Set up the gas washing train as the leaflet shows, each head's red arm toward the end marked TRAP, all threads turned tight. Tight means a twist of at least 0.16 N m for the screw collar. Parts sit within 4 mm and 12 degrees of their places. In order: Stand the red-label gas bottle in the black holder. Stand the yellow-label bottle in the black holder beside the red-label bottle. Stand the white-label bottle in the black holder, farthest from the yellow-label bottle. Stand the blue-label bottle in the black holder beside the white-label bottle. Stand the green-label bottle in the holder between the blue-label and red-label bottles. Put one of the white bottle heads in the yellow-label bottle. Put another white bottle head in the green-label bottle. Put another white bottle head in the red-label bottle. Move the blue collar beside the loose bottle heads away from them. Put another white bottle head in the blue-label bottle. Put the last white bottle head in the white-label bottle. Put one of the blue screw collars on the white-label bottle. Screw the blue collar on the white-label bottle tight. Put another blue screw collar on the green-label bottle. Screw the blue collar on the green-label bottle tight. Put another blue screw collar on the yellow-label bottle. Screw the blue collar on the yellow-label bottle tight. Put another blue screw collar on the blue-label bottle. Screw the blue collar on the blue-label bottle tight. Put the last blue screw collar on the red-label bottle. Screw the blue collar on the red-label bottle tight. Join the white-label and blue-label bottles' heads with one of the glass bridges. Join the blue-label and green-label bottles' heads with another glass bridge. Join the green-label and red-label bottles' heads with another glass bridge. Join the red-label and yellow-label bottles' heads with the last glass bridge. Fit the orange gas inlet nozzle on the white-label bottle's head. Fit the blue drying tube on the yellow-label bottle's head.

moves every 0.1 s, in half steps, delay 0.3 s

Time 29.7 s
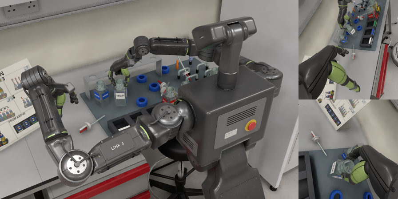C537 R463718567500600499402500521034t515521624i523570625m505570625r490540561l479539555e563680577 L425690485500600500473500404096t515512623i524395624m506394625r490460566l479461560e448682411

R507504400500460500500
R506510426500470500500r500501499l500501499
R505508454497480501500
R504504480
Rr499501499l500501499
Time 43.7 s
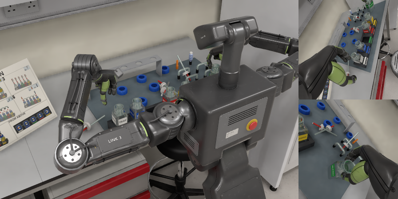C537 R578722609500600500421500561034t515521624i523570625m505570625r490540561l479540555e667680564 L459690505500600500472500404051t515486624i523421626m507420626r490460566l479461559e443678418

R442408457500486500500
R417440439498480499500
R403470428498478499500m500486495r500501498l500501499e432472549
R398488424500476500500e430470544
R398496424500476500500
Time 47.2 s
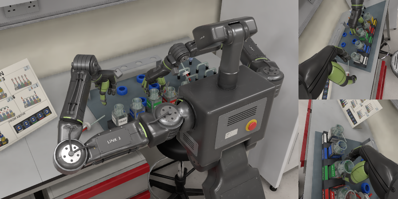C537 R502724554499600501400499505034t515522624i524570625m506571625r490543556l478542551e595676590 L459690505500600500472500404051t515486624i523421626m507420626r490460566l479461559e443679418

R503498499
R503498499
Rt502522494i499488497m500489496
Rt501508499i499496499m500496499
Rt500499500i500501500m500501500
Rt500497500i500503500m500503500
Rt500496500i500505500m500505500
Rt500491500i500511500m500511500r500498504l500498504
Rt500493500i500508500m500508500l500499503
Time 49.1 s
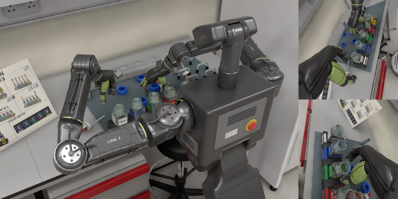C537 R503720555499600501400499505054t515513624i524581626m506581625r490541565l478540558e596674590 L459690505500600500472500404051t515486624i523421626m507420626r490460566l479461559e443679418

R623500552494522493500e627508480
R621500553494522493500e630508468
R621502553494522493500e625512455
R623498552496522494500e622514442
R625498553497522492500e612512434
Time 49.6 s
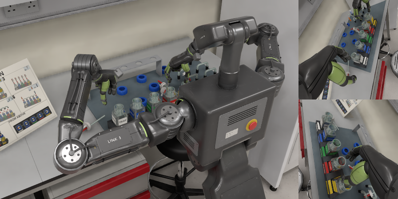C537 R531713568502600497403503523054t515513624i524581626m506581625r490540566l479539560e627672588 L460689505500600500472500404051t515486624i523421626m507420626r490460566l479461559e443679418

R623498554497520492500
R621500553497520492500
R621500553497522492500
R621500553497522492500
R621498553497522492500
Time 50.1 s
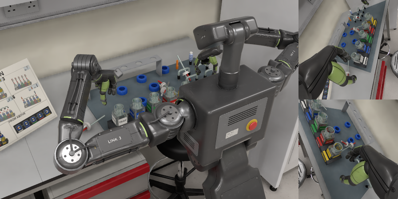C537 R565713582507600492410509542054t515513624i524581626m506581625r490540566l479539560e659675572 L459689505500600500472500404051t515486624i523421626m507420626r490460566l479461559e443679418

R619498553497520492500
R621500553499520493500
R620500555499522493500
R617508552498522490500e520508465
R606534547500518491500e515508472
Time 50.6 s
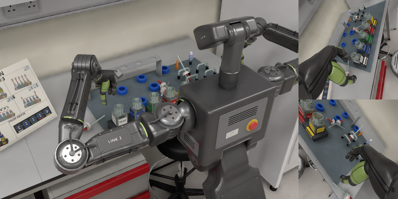C537 R598714597511599487421516559054t515513624i524581626m506581625r490540566l479539560e676679552 L459689505500600500472500404051t515486624i523421626m507420626r490460566l479461559e443679418

R589566542501516494500e512508473 Le499500502
R554598526500510496500
R521616512
R505610502501502498500
R500588500
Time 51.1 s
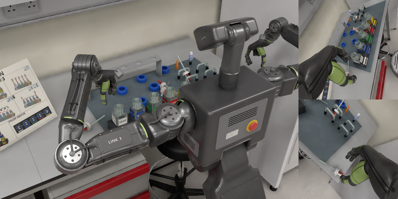C537 R628721610514598484434522572054t515513624i524581626m506581625r490540566l479539560e681681542 L460689505500600500472500404051t515486624i523421626m507420626r490460566l479461559e443679419

R496550498
hold
hold
hold
R498498499
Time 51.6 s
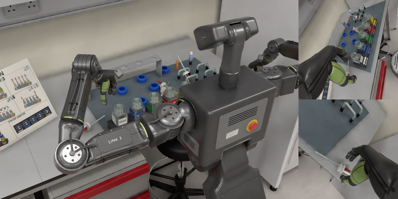C537 R631746612515597483436523573054t515513624i524581626m506581625r490540566l479539560e681680541 L460689505500600500472500404051t515486624i523421626m507420626r490460566l479461559e443679418

hold
R496500498
R495500498
hold
R498498499
hold
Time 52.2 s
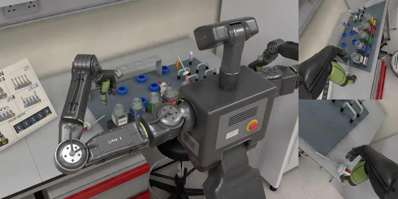C537 R631747612515597483436523573054t515513624i524581626m506581625r490540566l479539560e681680541 L460689505500600500472500404051t515486624i523421626m507420626r490460566l479461559e443679418

hold
R503512497
R506526496501498498500
R507534494
R505532493
R503518497
hold
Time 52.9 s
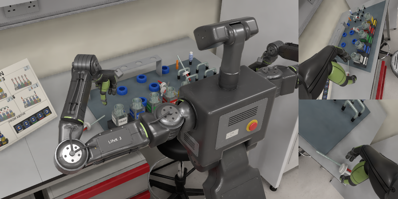C537 R631750611516597484436523573054t515513624i524581626m506581625r490540566l479539560e681680542 L460689505500600500472500404051t515486624i523421626m507420626r490460566l479461559e443679418

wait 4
R501498498
hold
hold
hold
Rt500505500i500495500m501495500
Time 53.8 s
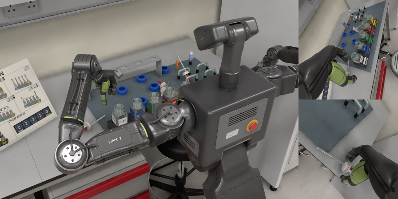C537 R632754611516597484435523573054t515513624i524581626m506581625r490540566l479539560e681680542 L460689505500600500472500404051t515486624i523421626m507420626r490460566l479461559e443679418

hold
Rt500505500i500495500m500495500
Rt500504500i500494500m500495500
Rt500504500i500494500m500495500
Rt500504500i500494500m500495500
Rt500504500i500494500m500495500
Rt500504500i500494500m500495500
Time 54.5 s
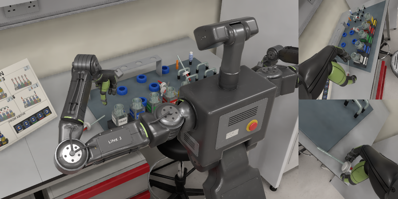C537 R632754611516597484435523573042t515518624i524575626m506575625r490540566l479539560e681680542 L460689505500600500472500404051t515486624i523421626m507420626r490460566l479461559e443679418

Rt500499500i500499500m500494500
Rm500494500
Rm500494500
Rm500494500
Rt500501500m500494500
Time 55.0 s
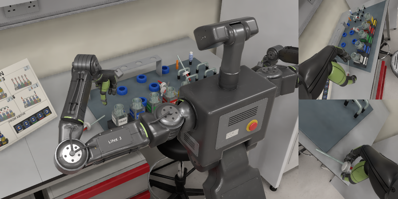C537 R632754611516597484435523573032t515521625i524568626m506567626r490540566l479539560e681680542 L460689505500600500472500404051t515486624i523421626m507420626r490460566l479461559e443679418

Rt500507499i499496499m500498499
Rt500512498i499494499m500498498r500500498l500500498
Rt500513498r500500497
R499482497500498500500t500509498i500496499m500497498l501500497
R493452495501496503500t501507499r500500497
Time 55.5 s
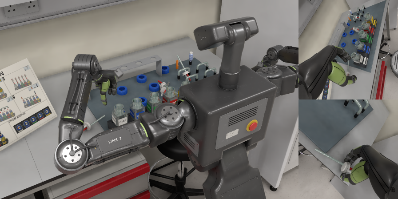C537 R632754611516597484435523573031t515519625i524568626m506561626r490540566l479539560e681680542 L460689505500600500472500404051t515486624i523421626m507420626r490460566l479461559e443679418

R473432488503484512500r500500497l501500497e508508482 Le500498500
R443430475505464524500i499496499
R419432466510446531500r499501498 L511494514500506496500
R410432462514440532500t501508499r499501498l500501498 L534486541498512490500
R407432463518438534500t501509499i499495499 L557478569497520483500
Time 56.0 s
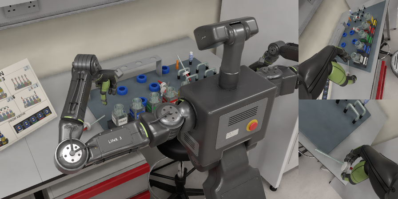C537 R629746610513598486431520569029t515521624i524567625m507562625r491540561l480539556e682680539 L460689505500600500472500404051t515486624i523421626m507420626r490460566l479461559e443679418

R405434462520438533500t501510498m499496499r500501498l500501498 L572472589496526479500e465456605
R406434461524438530500r500501498 L579470598495526476500
R408432461529438528500l500501498 L582468597498526475500
R407432459532440527500i499494498m500498499r500501498 L582470596501528474500
R407434459535442524500 L583470594503528473500e502480623
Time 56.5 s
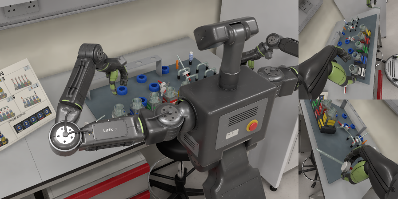C537 R605727600488599500403488522029t515521625i524568626m506562625r490541559l479540553e682682539 L471685518511599497459502409051t515486624i523421626m507420626r490460566l479461559e437672435

R407434459538442523500 L583470594503526473500e512484621
R407432459541444520500 L581468595503526473500e522492623
R407432459547446518500 L582468596506526472500e531504623
R407434459549448517500 L583470594508524473500e542510622
R406434456550452516500e445464565 L583470594508524471500e553516617
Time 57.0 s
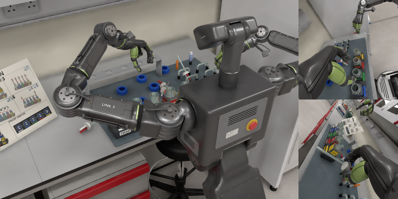C537 R578709590460590515414469460028t515522624i524568625m506561625r490542556l478541551e677680551 L495676545533594490438514423051t515486624i523421626m507420626r490460566l479461559e435665469

R406434456553454515500 L583468594508524471500e568514618
R415438460552458512500t500508499r499501500l500501500 L578480576509518475500
R428450466546468509500 L567504547507512484500e548538565
R450462474532478506500 L545512522505506489500e529540539
R477482483514490502500 L520508504502502495500e512522516
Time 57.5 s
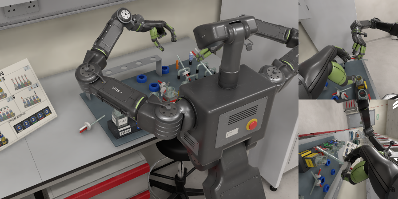C537 R551691580437572529449489415028t515522624i524568625m506561625r490542556l478541551e662672569 L518668572553583484428535441051t515486624i523421626m507420626r490460566l479461559e449666503

R494494493504498502500t500508499i500495499 Le503506503
Rt500506499m500499500r500500501l501499501
hold
L499506493505502493500t500488500i500512500m500512500
Rr500500501l500500501 L499520487512504483500
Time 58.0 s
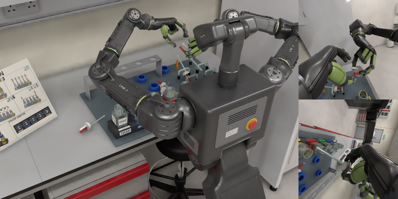C537 R540683575428561533465509407028t515522624i524568625m506561625r489543556l478542551e653666575 L529669579559579483427544447051t515486624i523421626m507420626r490460566l479461559e456673513

L507530484513504482500t500488500i500513500m500513500
L520532485t500490500i500512500m500512500
L520522489t500490500i500506500m500506500
Lt500500499i500504499m500503499
Lt500497498r500500499l500500499
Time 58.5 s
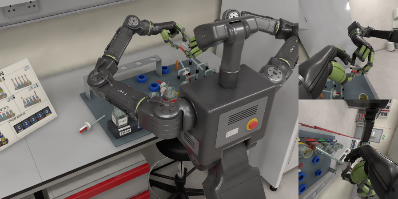C537 R540683575428561533464508407028t514522624i524568625m506562625r490542558l478541553e653666575 L530673578566574487431553451028t515475624i523432626m507432626r490460566l479461559e454681511

Rt500508499i499494499 Lr500500497l500500498
Rt500507499i499495499 Lt500495499i500503499m500503499l501500497
Rt500506499 Lr500500497
hold
R499498497 L502498496r500499498l500499499
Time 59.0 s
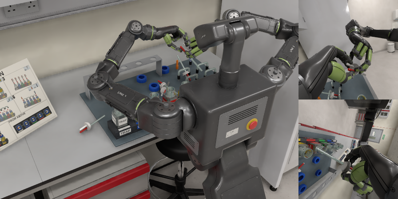C537 R540683575428561533464508407028t515522624i524568625m506561625r490542558l478541553e653666575 L532676577566574487431554452019t516472624i524439625m507438625r490460565l478461558e454683511

hold
Rt500503500i499497500m500499500
Rt500501500i500501500m500500501
R499496497t500498500i500502500m500502500
Rt500496500i500504500m500505500
